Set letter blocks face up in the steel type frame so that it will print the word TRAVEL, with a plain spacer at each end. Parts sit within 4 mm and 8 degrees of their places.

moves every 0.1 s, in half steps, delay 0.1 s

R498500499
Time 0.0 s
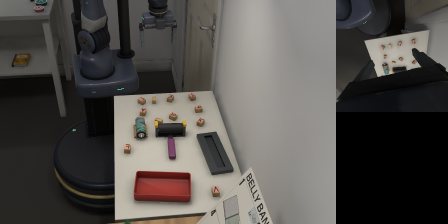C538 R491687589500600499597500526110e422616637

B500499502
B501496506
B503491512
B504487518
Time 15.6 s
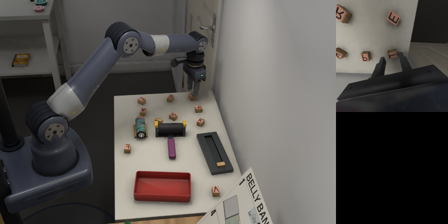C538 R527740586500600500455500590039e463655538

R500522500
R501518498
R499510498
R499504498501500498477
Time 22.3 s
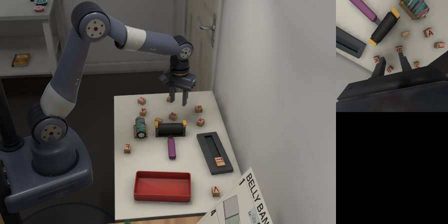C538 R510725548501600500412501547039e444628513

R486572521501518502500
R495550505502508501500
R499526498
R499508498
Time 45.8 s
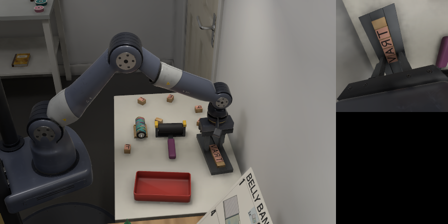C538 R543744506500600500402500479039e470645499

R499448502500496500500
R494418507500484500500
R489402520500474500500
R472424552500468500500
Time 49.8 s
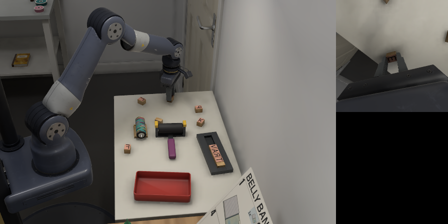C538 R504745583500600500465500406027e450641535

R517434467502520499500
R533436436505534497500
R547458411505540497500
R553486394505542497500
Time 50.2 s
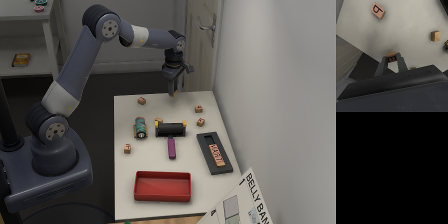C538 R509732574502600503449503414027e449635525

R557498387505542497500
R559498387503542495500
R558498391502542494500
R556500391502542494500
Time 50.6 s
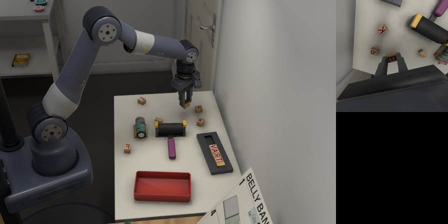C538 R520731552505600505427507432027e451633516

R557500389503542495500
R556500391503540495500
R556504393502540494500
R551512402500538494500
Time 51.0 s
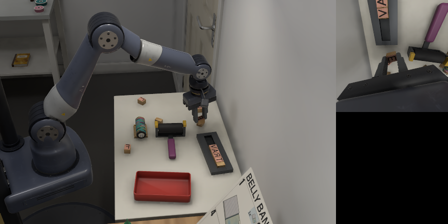C538 R534732525511599505408512462027e457634504

R535524433499526496500
R517530467501514498500
R505520491
hold
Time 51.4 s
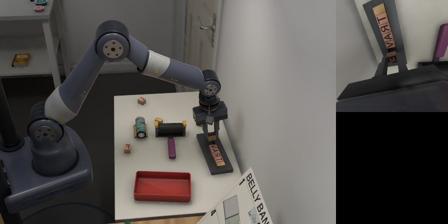C538 R541737513513599503403514479027e461637501

hold
R498498499
hold
R499502498
R499508498
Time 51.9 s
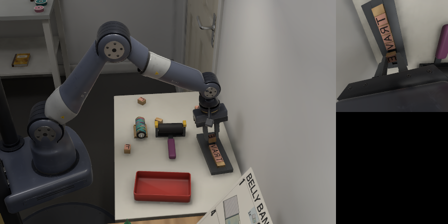C538 R541737513514599503403514479027e461637501

R501510498
R501510498
R499510498
R497510497
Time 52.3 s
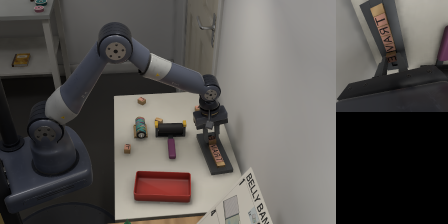C538 R541740512514599503403514479027e462638501

R497506497
R496502499
R496502499498500506500
R498502499496500515500
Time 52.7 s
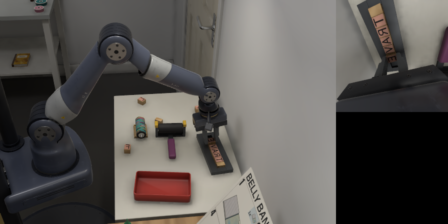C538 R541741512512599503403512479027e463639501

R501504498495500519500
R501508498496500515500
R501510496497500510500
R501510496
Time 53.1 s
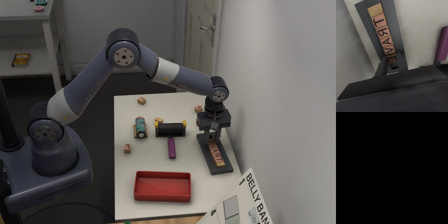C538 R541743512501600500402501478027e467643502

R499506498500500500512
hold
hold
hold
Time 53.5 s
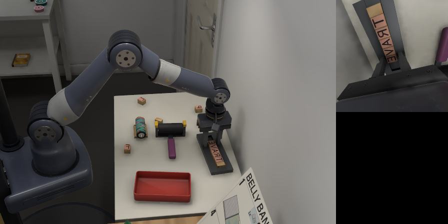C538 R541744512500600500402500478039e469644502

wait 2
R500474500500502500500
R498444499500504500500
R490414508500514500500
R475398522500522500500
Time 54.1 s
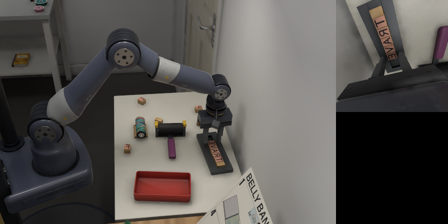C538 R541738512500600500402500480039e467642501

R447424550500526500500
R422466574500526500500
R408490587500526500500
R408496587500526500500
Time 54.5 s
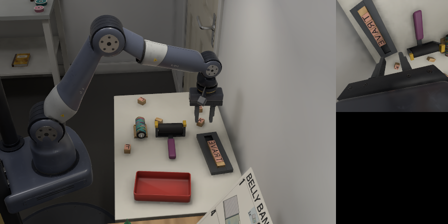C538 R528723525501600500400501501039e451630506

R408498587501526502500
R406498587501526502500
R406500587500528500500
R408500587500528500500
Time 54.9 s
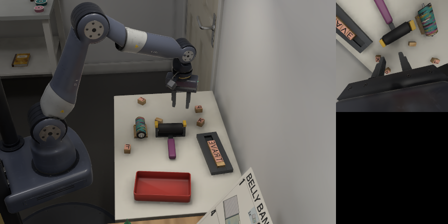C538 R508723544500600500402500521039e439625512

R408500587502526501500
R408498589501526502500
R406500589499526502500
R411510584500526500500
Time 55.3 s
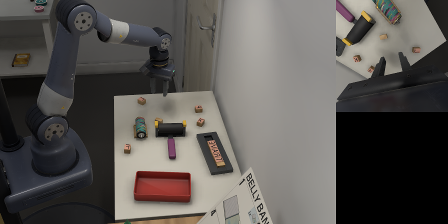C538 R490723561500600500408500539039e432624516

R431542566502526501500
R453576543502524501500
R478574521502516501500
R492554506501508502500
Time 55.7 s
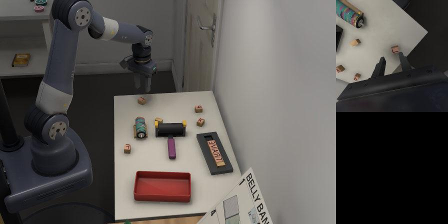C538 R475732576501600499417501556039e430625524

R500526500
R501508498
hold
hold
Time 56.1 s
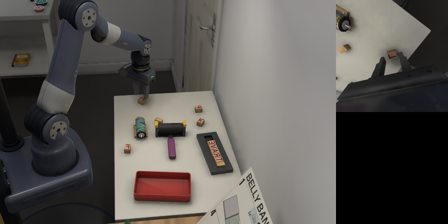C538 R474740577500600500419500559039e432628527

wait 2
R499500496
hold
R501498496
R501498498
hold
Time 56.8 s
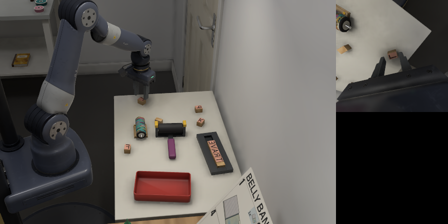C538 R474740577500600500419500559039e432627527

R500502500
R498512499
R498522499
R498522499
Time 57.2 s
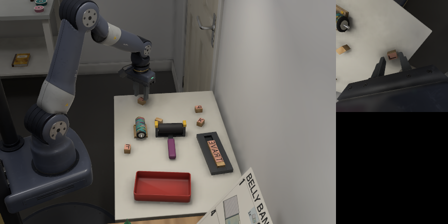C538 R474742577500600500419500559039e433628528

R500518500
R501510498
R501504498501500498477
R499502498
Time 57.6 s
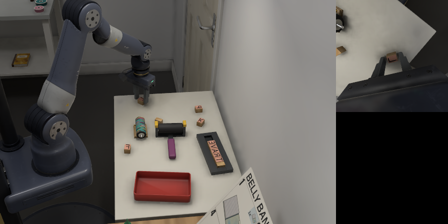C538 R474745577500600500419500559037e434629530

hold
hold
hold
hold
R501476498500504500500
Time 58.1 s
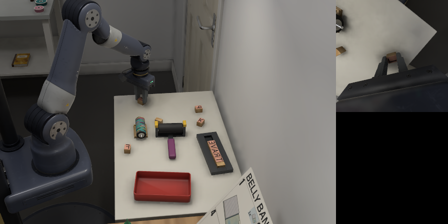C538 R474745577500600500419500559027e434629530

R501448498499512502500
R505414495501536502500
R514398487503560503500
R541418461503570503500
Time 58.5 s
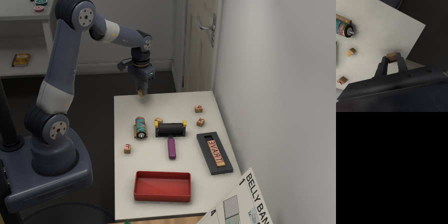C538 R474732577499600501432499573027e431626525

R571452434503574503500
R590480420504574501500
R590494418502572501500
R591500417502572499500
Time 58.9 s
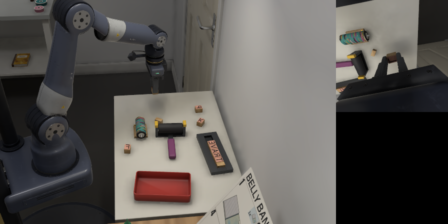C538 R490722563499600505481495598027e431623516

R592500417504572499500
R592500417504574499500
R591502417503574497500
R591500417501572496500
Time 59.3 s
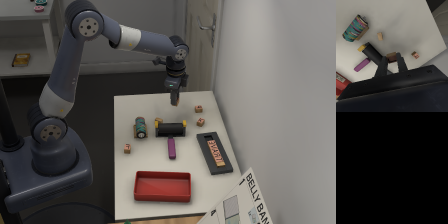C538 R510722545502600508537492593027e440625510

R591500417501572496500
R590502418501572496500
R587508422502572494500
R571538436502570494500
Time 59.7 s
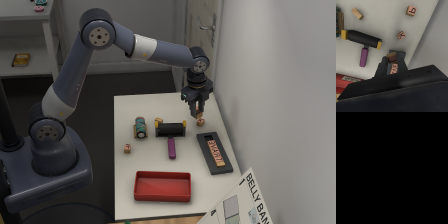C538 R530723526508599507580489559027e450629505

R552566452502566494500
R528568474499544496500
R508550494499518498500
R498528501501506498500
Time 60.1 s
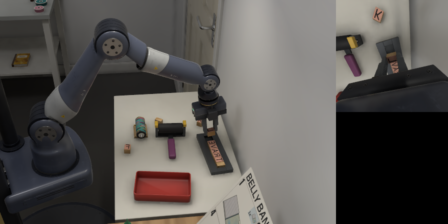C538 R540735518513599503596486523027e459636503

hold
R498498499500500500500
hold
hold
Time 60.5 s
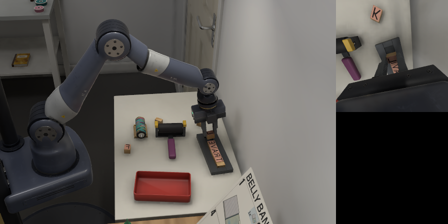C538 R540737518513599503597486521027e461637503

hold
hold
R498498501
hold
hold
R498500499
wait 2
R498500499
